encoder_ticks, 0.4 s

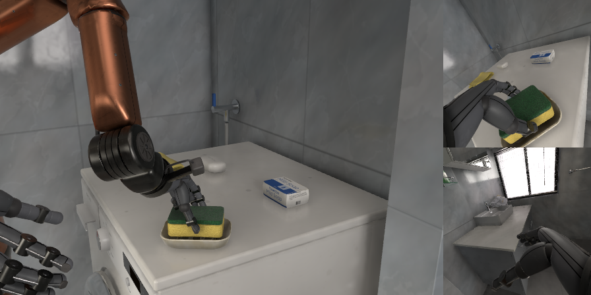R joints -24 36 -27 143 5 -61 66, 490 -136 184, 66 56 -51, 64 -77 -2, 81, tips 13 -10 103, 18 89 104, 3 90 105, -11 90 102. L joints -8 59 1 103 96 -70 9, 501 206 49, 37 20 -91, 25 -96 -11, 61, tips 13 -2 104, 20 -76 106, 5 -75 105, -9 -34 54. Torso joints 172. Camera 731 -412 368, -27 92 -28, 96 28 -1
1775,2457,1740,3671,2103,1359,2797,81,13,-10,103,18,89,104,3,90,105,-11,90,102,1958,2723,2062,3215,3144,1246,2151,61,13,-2,104,20,-76,106,5,-75,105,-9,-34,54,172

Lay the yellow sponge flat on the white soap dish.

1775,2457,1740,3672,2103,1358,2797,81,13,-10,103,18,89,104,3,90,105,-11,90,102,1960,2737,2058,3212,3136,1252,2162,58,13,-4,104,20,-76,106,5,-74,105,-9,-34,54,172
